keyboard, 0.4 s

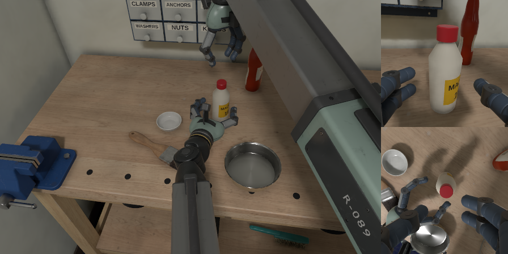R 63 421 638, 0 100 0, 83 0 56, 42, tips 0 -30 145, 12 29 146, -12 29 147. L 53 567 601, 31 20 93, 95 0 -32, 74, tips 0 46 146, 12 -45 147, -12 -44 146. Camera 643, -3 73 68, 100 4 0

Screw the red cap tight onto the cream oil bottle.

R> r2 L> a10 r17 s30
